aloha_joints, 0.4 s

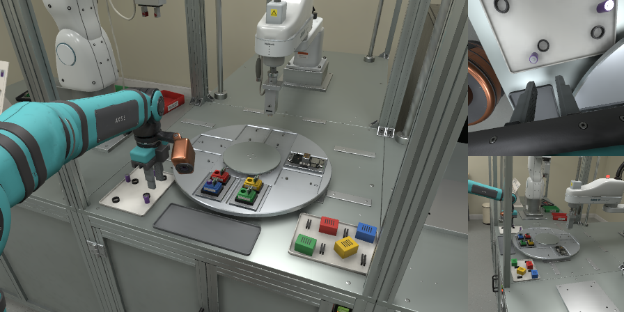R joints 8 7 100 0 73 104, 714 -90 80, 0 -1 -100, 93 -36 0, 28. Base. Camera -47 -308 647, 84 0 -54, 0 -100 0
[0.135, 0.125, 1.745, -0.007, 1.268, 1.807, 0.26, 0.000, 0.000, 0.000]

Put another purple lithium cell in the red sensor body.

[0.089, 0.120, 1.776, 0.000, 1.242, 1.849, 0.26, 0.000, 0.000, 0.000]
